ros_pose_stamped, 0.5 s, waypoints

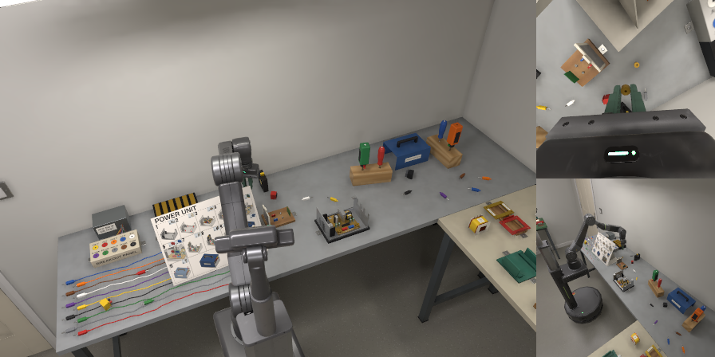R 636 -177 176, 0 0 -100, 54 84 1, 16. Base. Camera -722 110 1470, 71 -20 -67, -34 -94 -8
pose: {position: {x: 0.6364, y: -0.1769, z: 0.1764}, orientation: {x: 0.280, y: 0.960, z: 0.003, w: 0.000}}
gripper: {position: 0.0164}
base: {forward: 0.0000, left: 0.0000, turn_left: 0.000}

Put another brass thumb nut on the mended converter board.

pose: {position: {x: 0.5902, y: -0.3130, z: 0.1724}, orientation: {x: -0.208, y: 0.978, z: -0.001, w: -0.003}}
gripper: {position: 0.0000}
base: {forward: 0.0000, left: -0.0002, turn_left: 0.000}
